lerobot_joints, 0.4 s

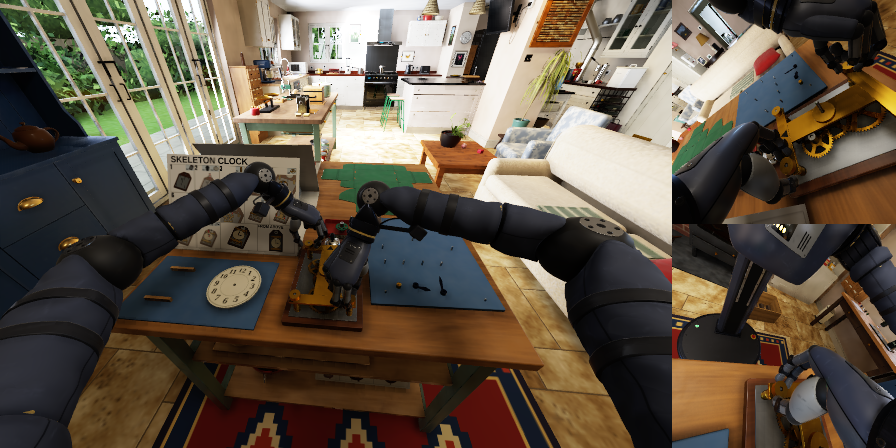R joints 92 20 -93 86 129 -84 -86, 439 -5 82, 0 0 -100, -85 53 0, 17, tips 14 31 124, 24 63 125, 6 62 125, -10 40 63, -21 39 57. L joints 82 32 -76 71 107 -72 -48, 614 115 82, -1 1 -100, -13 99 2, 29, tips 15 -25 125, 24 -68 125, 6 -69 126, -10 -41 61, -22 -40 55. Torso joints 575. Base. Camera 138 6 508, 80 5 -60, 6 -100 0
{"right_j1.pos": 91.9, "right_j2.pos": 20.2, "right_j3.pos": -93.4, "right_j4.pos": 85.5, "right_j5.pos": 128.8, "right_j6.pos": -83.8, "right_j7.pos": -85.7, "right_grip.pos": 17, "right_thumb_x.pos": 14.0, "right_thumb_y.pos": 31.0, "right_thumb_z.pos": 123.9, "right_index_x.pos": 24.3, "right_index_y.pos": 63.4, "right_index_z.pos": 125.0, "right_middle_x.pos": 6.3, "right_middle_y.pos": 61.6, "right_middle_z.pos": 124.7, "right_ring_x.pos": -9.5, "right_ring_y.pos": 40.1, "right_ring_z.pos": 63.4, "right_little_x.pos": -20.8, "right_little_y.pos": 38.9, "right_little_z.pos": 57.0, "left_j1.pos": 81.8, "left_j2.pos": 32.5, "left_j3.pos": -75.8, "left_j4.pos": 70.6, "left_j5.pos": 106.7, "left_j6.pos": -72.0, "left_j7.pos": -48.4, "left_grip.pos": 30, "left_thumb_x.pos": 15.4, "left_thumb_y.pos": -24.5, "left_thumb_z.pos": 124.5, "left_index_x.pos": 24.1, "left_index_y.pos": -68.2, "left_index_z.pos": 125.3, "left_middle_x.pos": 5.8, "left_middle_y.pos": -68.6, "left_middle_z.pos": 125.5, "left_ring_x.pos": -9.6, "left_ring_y.pos": -41.1, "left_ring_z.pos": 60.7, "left_little_x.pos": -21.7, "left_little_y.pos": -40.1, "left_little_z.pos": 54.9, "t1.pos": 574.5, "forward.pos": 0.0, "left.pos": 0.0, "turn_left.pos": 0.0}

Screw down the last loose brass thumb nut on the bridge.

{"right_j1.pos": 95.4, "right_j2.pos": 30.2, "right_j3.pos": -97.3, "right_j4.pos": 99.5, "right_j5.pos": 123.6, "right_j6.pos": -60.9, "right_j7.pos": -56.0, "right_grip.pos": 1, "right_thumb_x.pos": 17.6, "right_thumb_y.pos": 47.6, "right_thumb_z.pos": 118.9, "right_index_x.pos": 22.4, "right_index_y.pos": 54.7, "right_index_z.pos": 122.9, "right_middle_x.pos": 5.5, "right_middle_y.pos": 54.2, "right_middle_z.pos": 122.7, "right_ring_x.pos": -9.5, "right_ring_y.pos": 40.2, "right_ring_z.pos": 58.5, "right_little_x.pos": -20.7, "right_little_y.pos": 39.8, "right_little_z.pos": 53.2, "left_j1.pos": 86.6, "left_j2.pos": 40.4, "left_j3.pos": -85.5, "left_j4.pos": 91.7, "left_j5.pos": 80.8, "left_j6.pos": -56.2, "left_j7.pos": 11.8, "left_grip.pos": 31, "left_thumb_x.pos": 15.1, "left_thumb_y.pos": -24.3, "left_thumb_z.pos": 124.5, "left_index_x.pos": 24.0, "left_index_y.pos": -67.9, "left_index_z.pos": 125.3, "left_middle_x.pos": 6.5, "left_middle_y.pos": -69.2, "left_middle_z.pos": 125.6, "left_ring_x.pos": -9.6, "left_ring_y.pos": -40.7, "left_ring_z.pos": 64.6, "left_little_x.pos": -21.3, "left_little_y.pos": -39.4, "left_little_z.pos": 58.9, "t1.pos": 573.3, "forward.pos": 0.0, "left.pos": 0.0, "turn_left.pos": 0.0}
